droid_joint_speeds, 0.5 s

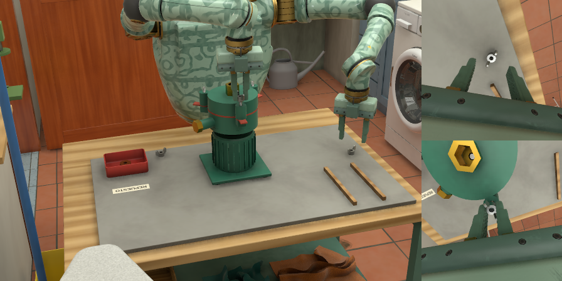R joints 124 10 -108 66 -96 107 -152, 570 -57 269, 0 0 -100, 18 98 0, 16. L joints 111 50 -119 97 118 -81 29, 515 296 70, 0 -1 -100, 63 78 -1, 54. Torso joints 275. Base. Camera 1910 -436 836, -87 19 -45, 24 97 -4

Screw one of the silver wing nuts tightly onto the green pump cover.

[-0.03, 0.00, 0.00, 0.01, -0.01, -0.03, 0.06, 1.00, 0.00, 0.00, 0.00, 0.00, 0.00, 0.00, 0.00, 0.51, 0.000, 0.000, 0.000, 0.000]
